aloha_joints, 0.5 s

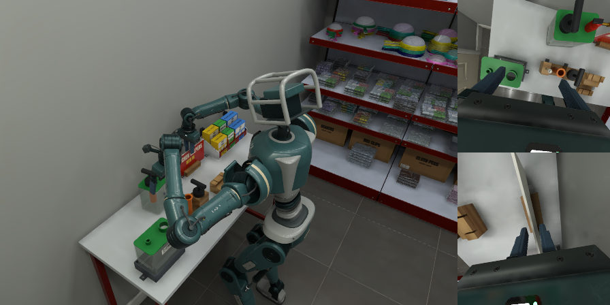R joints 98 12 -106 69 -78 79 145, 542 -42 136, 1 0 -100, 100 1 1, 24. L joints 153 87 -117 128 -75 106 -137, 324 361 323, 26 0 -97, 1 -100 0, 110. Torso joints 403. Base. Camera -382 1009 1170, 43 -67 -60, -83 -56 3
[2.671, 1.523, -2.038, 2.227, -1.311, 1.845, -2.399, 1.00, 1.706, 0.205, -1.849, 1.207, -1.361, 1.384, 2.524, 0.22, 0.403, 0.000, 0.000, 0.000]

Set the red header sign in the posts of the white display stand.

[2.671, 1.524, -2.038, 2.227, -1.311, 1.844, -2.399, 1.00, 1.702, 0.207, -1.851, 1.207, -1.365, 1.379, 2.523, 0.00, 0.403, 0.000, 0.000, 0.000]
